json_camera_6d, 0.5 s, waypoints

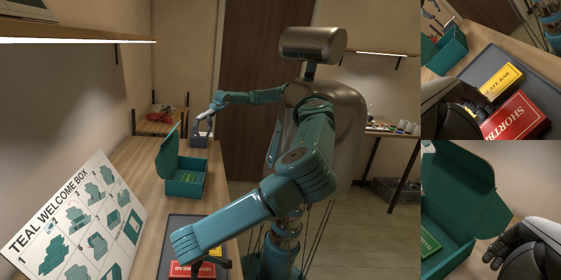R -38 -30 1234, -2 100 4, -98 -1 -18, 28, tips 15 25 124, 21 69 126, 4 69 125. L -46 362 671, -7 92 37, 3 38 -93, 63, tips 15 -8 124, 21 -86 125, 4 -86 125. Base. Camera 611, 7 -92 -38
{"right": {"position": [-0.038, -0.030, 1.234], "rotation": [0.179, 0.044, -0.983, -0.984, -0.007, -0.180], "gripper": 0.028, "thumb": [0.015, 0.025, 0.124], "index": [0.021, 0.069, 0.126], "middle": [0.004, 0.069, 0.125]}, "left": {"position": [-0.046, 0.362, 0.671], "rotation": [0.997, 0.058, 0.052, 0.026, 0.377, -0.926], "gripper": 0.063, "thumb": [0.015, -0.008, 0.124], "index": [0.021, -0.086, 0.125], "middle": [0.004, -0.086, 0.125]}, "base": [0.000, 0.000, 0.000]}

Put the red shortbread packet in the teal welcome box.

{"right": {"position": [-0.038, -0.030, 1.234], "rotation": [0.179, 0.044, -0.983, -0.984, -0.007, -0.179], "gripper": 0.029, "thumb": [0.015, 0.025, 0.124], "index": [0.021, 0.069, 0.125], "middle": [0.004, 0.069, 0.125]}, "left": {"position": [-0.046, 0.362, 0.671], "rotation": [0.997, 0.059, 0.052, 0.026, 0.376, -0.926], "gripper": 0.054, "thumb": [0.015, -0.013, 0.124], "index": [0.021, -0.081, 0.125], "middle": [0.004, -0.081, 0.125]}, "base": [0.000, 0.000, 0.000]}
